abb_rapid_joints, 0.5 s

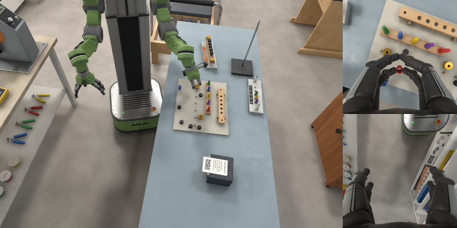R joints 11 -30 71 72 119 149 18, 422 -264 62, 0 0 -100, 0 100 0, 126, tips 18 -74 147, 18 74 147, -18 74 147, -18 -74 147. L joints 7 -18 75 55 105 140 -67, 479 331 99, -1 34 -94, 100 3 0, 0, tips 18 6 146, 18 -7 146, -18 -14 146, -18 14 147. Torso joints 690. Base. Camera 1382 -35 1143, -56 15 -82, 18 98 5
T_ROB_R: MoveAbsJ [11.0,-30.3,71.2,72.3,119.0,149.1,18.0], vmax, fine, tool0;
T_ROB_R: g_MoveTo 126.1;
T_ROB_R: Set_thumb [18.4,-73.9,146.7];
T_ROB_R: Set_index [18.4,73.7,146.7];
T_ROB_R: Set_middle [-18.4,73.7,146.7];
T_ROB_R: Set_ring [-18.4,-73.7,146.7];
T_ROB_L: MoveAbsJ [6.8,-18.3,75.1,55.3,104.8,140.2,-66.8], vmax, fine, tool0;
T_ROB_L: g_MoveTo 0.0;
T_ROB_L: Set_thumb [18.3,5.7,146.2];
T_ROB_L: Set_index [18.4,-7.4,146.1];
T_ROB_L: Set_middle [-18.4,-14.2,146.3];
T_ROB_L: Set_ring [-18.4,13.7,146.7];
Set_torso [689.5];
Set_base [0.0,0.0,0.0];

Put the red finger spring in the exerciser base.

T_ROB_R: MoveAbsJ [11.0,-30.3,70.9,72.4,119.2,148.9,18.1], vmax, fine, tool0;
T_ROB_R: Set_index [18.4,73.6,146.7];
T_ROB_R: Set_middle [-18.4,73.6,146.7];
T_ROB_R: Set_ring [-18.4,-73.6,146.7];
T_ROB_L: MoveAbsJ [21.1,-3.9,66.2,49.5,121.8,122.5,-84.6], vmax, fine, tool0;
T_ROB_L: Set_thumb [18.3,3.2,145.3];
T_ROB_L: Set_index [18.4,-3.5,144.3];
T_ROB_L: Set_middle [-18.4,-8.8,144.6];
T_ROB_L: Set_ring [-18.4,8.6,145.0];
Set_torso [690.5];
